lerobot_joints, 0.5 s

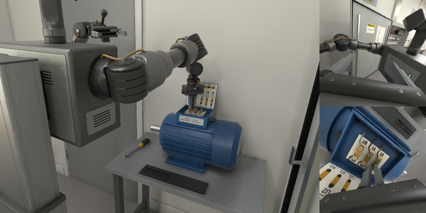R joints 101 8 -123 48 -73 29 79, 675 -211 303, 0 0 -100, -80 60 0, 9. L joints 72 29 -24 116 -58 44 -89, 370 61 673, -46 -89 -7, -88 46 -6, 110. Torso joints 780. Base. Camera -394 -632 701, 81 47 -33, 51 -86 2
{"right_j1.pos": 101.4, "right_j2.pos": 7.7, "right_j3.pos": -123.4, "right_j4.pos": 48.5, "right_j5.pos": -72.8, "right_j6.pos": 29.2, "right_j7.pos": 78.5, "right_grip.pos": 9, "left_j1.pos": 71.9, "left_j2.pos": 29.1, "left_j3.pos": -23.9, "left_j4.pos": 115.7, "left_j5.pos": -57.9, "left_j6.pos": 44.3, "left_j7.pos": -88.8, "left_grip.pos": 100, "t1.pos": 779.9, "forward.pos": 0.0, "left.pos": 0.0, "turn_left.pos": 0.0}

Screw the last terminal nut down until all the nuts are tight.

{"right_j1.pos": 101.4, "right_j2.pos": 7.7, "right_j3.pos": -123.1, "right_j4.pos": 48.5, "right_j5.pos": -73.1, "right_j6.pos": 29.0, "right_j7.pos": 79.0, "right_grip.pos": 22, "left_j1.pos": 71.9, "left_j2.pos": 29.1, "left_j3.pos": -23.9, "left_j4.pos": 115.8, "left_j5.pos": -57.9, "left_j6.pos": 44.2, "left_j7.pos": -88.8, "left_grip.pos": 100, "t1.pos": 779.9, "forward.pos": 0.0, "left.pos": 0.0, "turn_left.pos": 0.0}
